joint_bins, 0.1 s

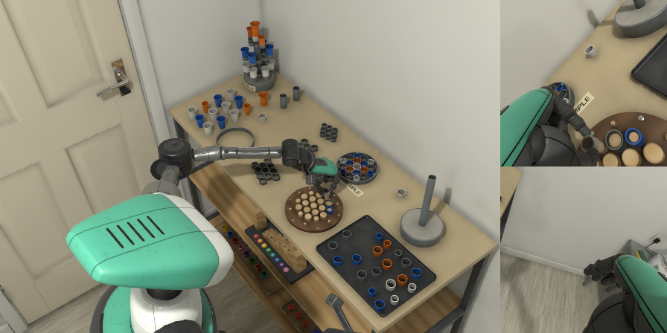R joints 77 68 -43 129 70 -95 52, 454 -229 262, 0 0 -100, 100 0 0, 96, tips 15 -12 123, 21 106 124, 4 106 125, -13 107 122, -28 104 102. L joints 46 76 -43 94 64 -49 25, 562 444 60, 4 -1 -100, -99 -9 -4, 9, tips 15 -29 124, 15 -60 126, 7 -45 64, -10 -42 58, -22 -41 53. Torso joints 221. Base. Camera 154 -680 1395, 11 69 -71, 97 -23 -8

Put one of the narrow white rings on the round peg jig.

128 128 128 128 128 128 128 255 128 128 128 128 128 128 128 128 128 128 128 128 128 128 128 127 126 127 126 127 130 128 0 128 128 128 128 128 128 128 128 128 128 128 128 128 128 128 128 128 128 128
